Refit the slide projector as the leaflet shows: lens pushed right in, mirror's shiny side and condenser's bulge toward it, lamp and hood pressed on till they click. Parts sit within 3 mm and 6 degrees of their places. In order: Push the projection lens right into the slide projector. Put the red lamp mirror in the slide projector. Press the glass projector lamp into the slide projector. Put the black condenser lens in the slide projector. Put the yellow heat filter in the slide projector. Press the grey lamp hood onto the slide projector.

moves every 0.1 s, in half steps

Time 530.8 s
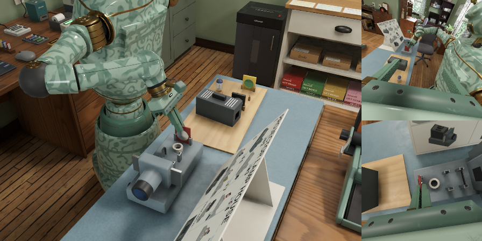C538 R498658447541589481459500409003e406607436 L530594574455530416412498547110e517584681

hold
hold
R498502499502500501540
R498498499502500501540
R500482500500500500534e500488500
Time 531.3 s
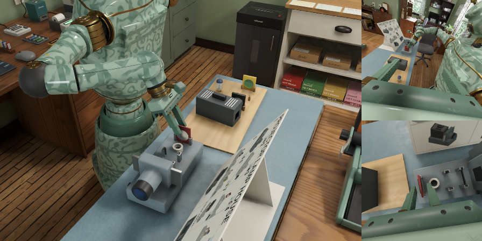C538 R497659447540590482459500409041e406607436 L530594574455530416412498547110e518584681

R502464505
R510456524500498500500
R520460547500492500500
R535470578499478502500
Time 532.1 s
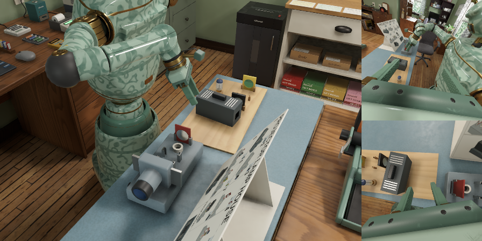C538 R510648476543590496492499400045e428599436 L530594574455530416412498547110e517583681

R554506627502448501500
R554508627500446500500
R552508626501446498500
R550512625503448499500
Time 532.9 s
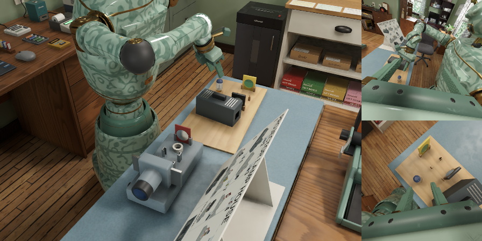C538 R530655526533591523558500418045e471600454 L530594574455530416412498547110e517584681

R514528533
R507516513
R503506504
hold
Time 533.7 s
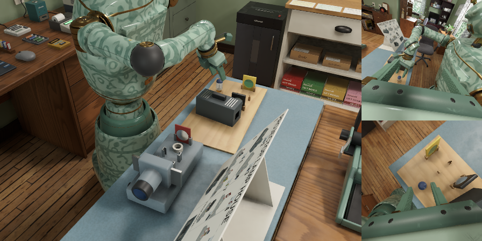C538 R532663531533591524560500420045e475605457 L530594574455530416412498547110e517584681

R504540505
R505534503
R505530503
R503518504
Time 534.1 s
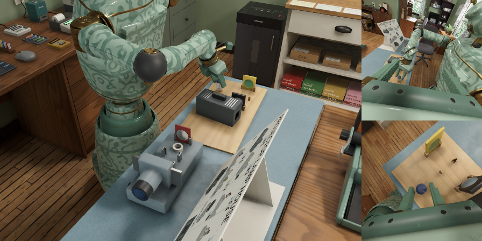C538 R534671532533591525560500420038e477610459 L530594574455530416412498547110e517584681

R499506502
hold
hold
R498498499498500499483
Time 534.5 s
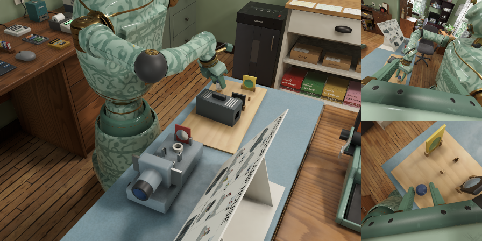C538 R534672532533591524560500420038e477611459 L530594574455530416412498547110e517584681

hold
R499500502500500500500
hold
R500498500
R500486500500500500495
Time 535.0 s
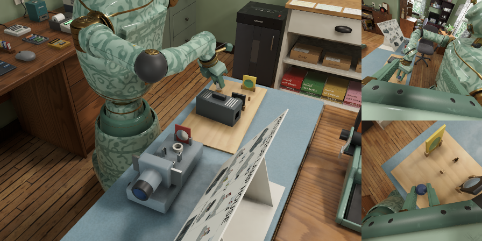C538 R534672532533591524560499420025e477611459 L530594574455530416412498547110e517584681

R500472500
R498462499
R496454495
R490442481500502500500
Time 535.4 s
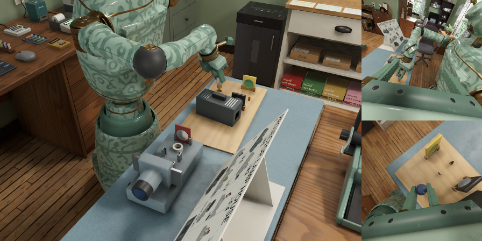C538 R534666532534591524560499420025e476606458 L530594574455530416412498547110e517584681

R483432464
R475432441500504500500
R468438426500508500500
R463448414502508501500
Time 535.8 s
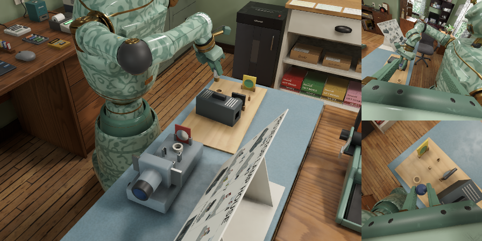C538 R529651520535591523557499418025e466599450 L530594574455530416412498547110e517584681

R461454408501508503500
R459462405499508502500
R459466405499508502500
R459470403500508500500
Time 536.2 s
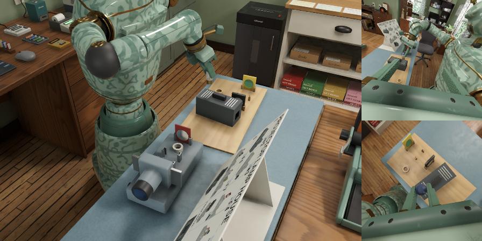C538 R521642500536591521552500415025e447596440 L530594574455530416412498547110e517584681

R458474402500510500500e408492477
R456476401499510502500e409494483
R456478401499508502500
R457484399499508502500
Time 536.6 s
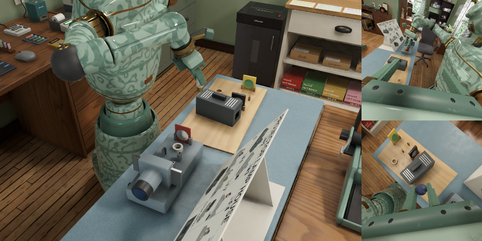C538 R513637482537591520547500412025e427596436 L530594574455530416412498547110e517583682

R458488397499510502500
R457494399499510502500
R455502398497508501500
R456516401497508501500
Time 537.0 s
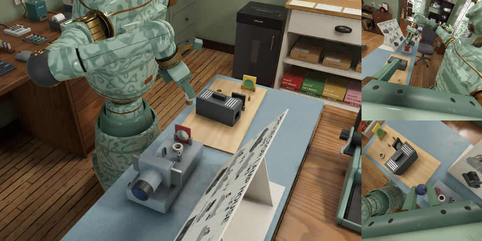C538 R503635457538591517541500409025e412599435 L530594574455530416412498547110e517584681

R458532406499508502500
R465552422500508500500
R475566441500506500500
R484566466
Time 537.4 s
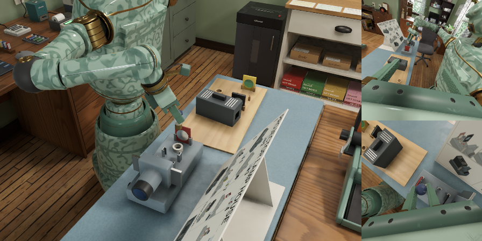C538 R496645441539591516536501407025e403604436 L530594574455530416412498547110e517583681

R492556485
R497542496
R498530499
R499516502
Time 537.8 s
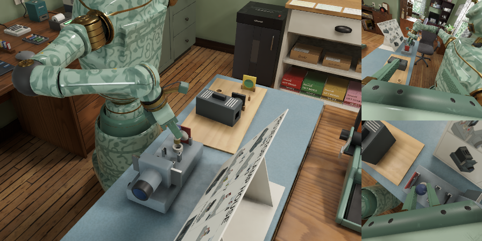C538 R495655439539591515536500407025e402607437 L530594574455530416412498547110e517583681

hold
hold
hold
R501502498
R501508498497500501500
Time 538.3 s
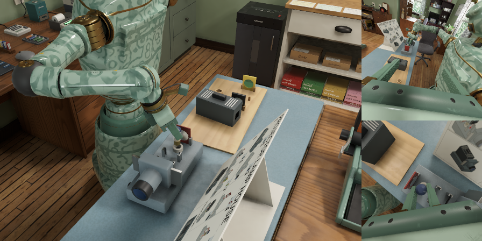C538 R495656439539591515536500407025e402607437 L530594574455530416412498547110e517583681

R500510500
R501510503
R500512500
R500514500
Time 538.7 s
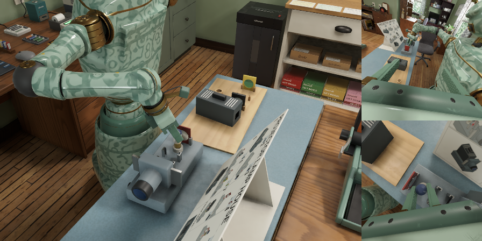C538 R496659439538591514536500407025e402608436 L530594574455530416412498547110e517583681

R500514500
R499514502
R499516502
R502518501
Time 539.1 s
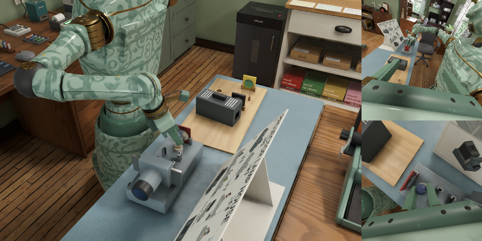C538 R496661439539591514536499407025e402608436 L530594574455530416412498547110e517583681

R502522501
R502524501
R502524501
hold
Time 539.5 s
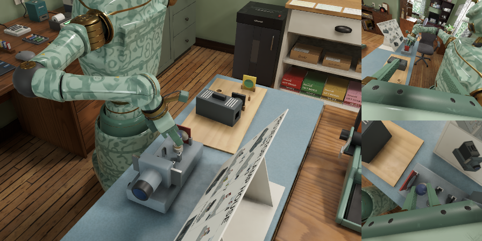C538 R496662439540591514536499407025e402608436 L529594574455530416412498547110e518583681

R500516500
R500506500
R498500499
R497494501
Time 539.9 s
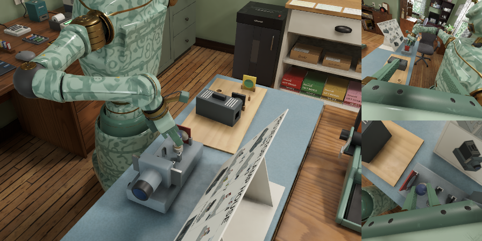C538 R496662439539591515536500407025e402608436 L530594574455530416412498547110e517584681

hold
R498492499500500500500
hold
hold
R497490501
R497488501
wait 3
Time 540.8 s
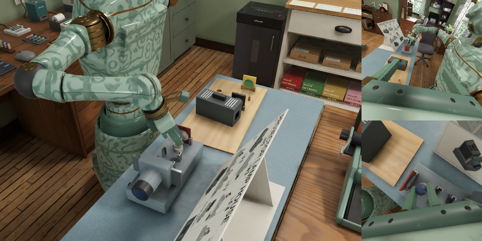C538 R496662439538591515536500407025e402608436 L530594573455530416412498547110e517583681

R498488499500500500511
hold
hold
R497500501
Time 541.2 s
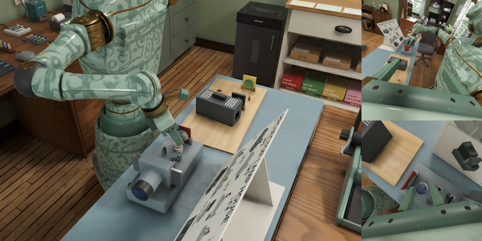C538 R495660439539591515536500407036e402608436 L530594574455530416412498547110e517583681

R497490501
R499474502
R501460503
R505454507
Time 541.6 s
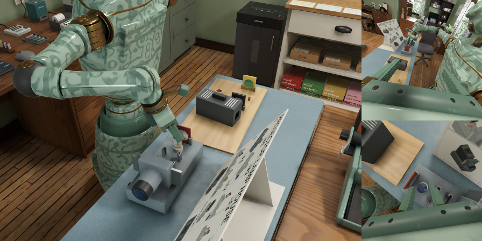C538 R495655439539591515536500407036e402607436 L530594574455530416412498547110e517583681

R517458523499490502500
R536468547498474504500e553476490
R546480562496456507500
R547490564493442508500
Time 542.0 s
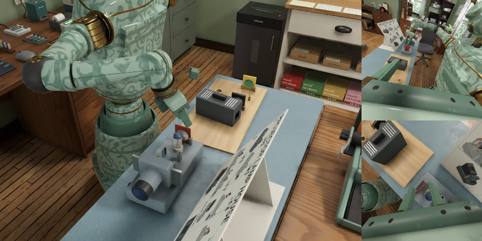C538 R502648447533593519552499415036e412603435 L530594574455530416412498547110e517584681

R543496564493436510500
R540500560493434510500
R541502559492434507500
R541504559490434506500
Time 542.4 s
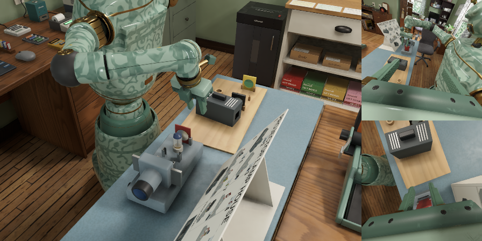C538 R511648460515595526587500450036e431599436 L530594574455530416412498547110e517584681

R541504559489432503500
R542504557487432502500
R543504555487434500500
R543506555487434500500
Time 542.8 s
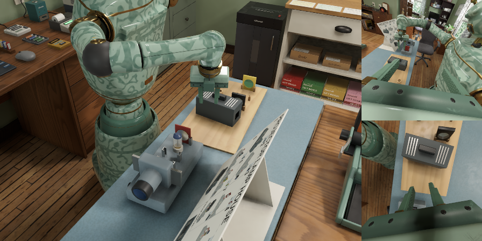C538 R520649473500598521600500499036e450594442 L530594574455530416412498547110e517584681

R546506554488434498500
R546506554489434496500
R546506554489434494500
R546506554489434494500
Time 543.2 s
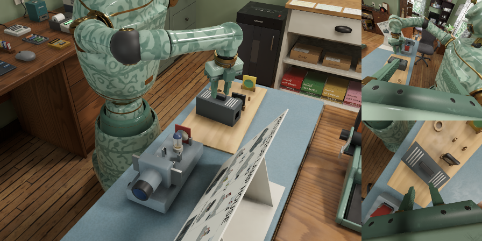C538 R530651484494599511588500547036e466591452 L530594574455530416412498547110e517584681

R546506554489434492500
R548508554490434490500
R549510556494440490500
R550514559496450491500
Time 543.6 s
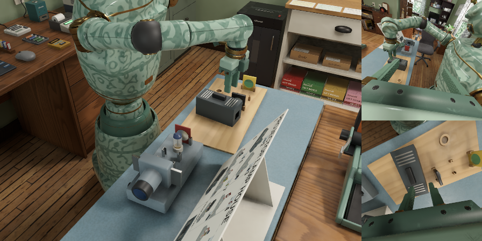C538 R540653496497600502556500583036e478590463 L530594574455530416412498547110e517584681

R544516553497466494500
R533518540497484496500
R519514524
R507506508
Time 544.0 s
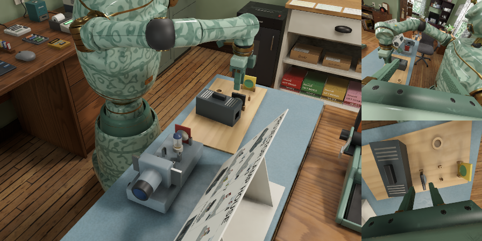C538 R548657505499600500542501591036e485593472 L530594574455530416412498547110e517584681

hold
hold
hold
hold
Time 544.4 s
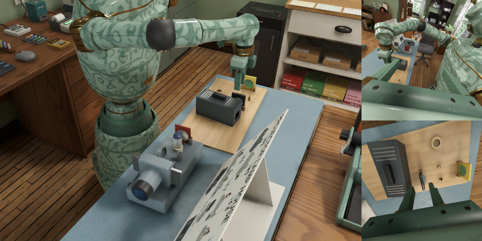C538 R548657505500600500542500591036e485593472 L530594574455530416412498547110e517584681

R502514501500500500485
R504530500
R503536499
R501532498
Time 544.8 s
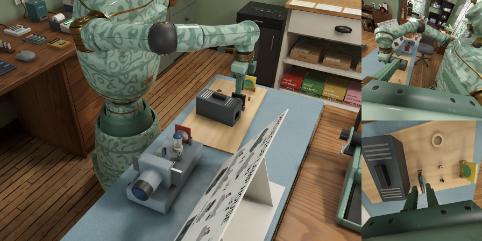C538 R549662505500600500542500591021e486596472 L530594574455530416412498547110e517584681

R498530499
R500526500
R499514502
R499504502
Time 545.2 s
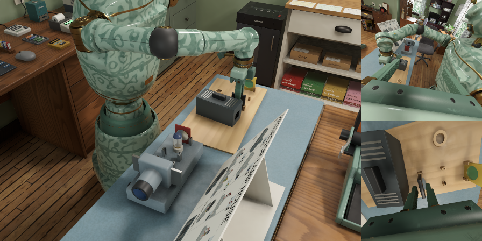C538 R549668505500600500542500591021e486599472 L530594574455530416412498547110e517584681

hold
hold
R498498499500500500479
hold
hold
